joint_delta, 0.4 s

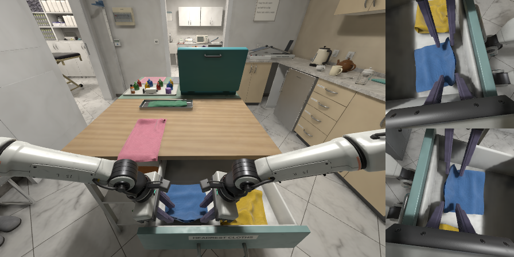R joints 97 30 -123 111 -99 39 -9, 415 -41 724, 10 35 -93, 99 0 11, 36. L joints 98 37 -126 113 -98 38 -14, 414 81 724, 10 -34 -93, -99 -1 -10, 36. Torso joints 270. Base. Head 0 34. Camera 159 0 1258, 83 0 -56, 0 -100 0

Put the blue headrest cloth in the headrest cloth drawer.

R540531518539539531484500 L542534515540536533484500 B500500500 E500501
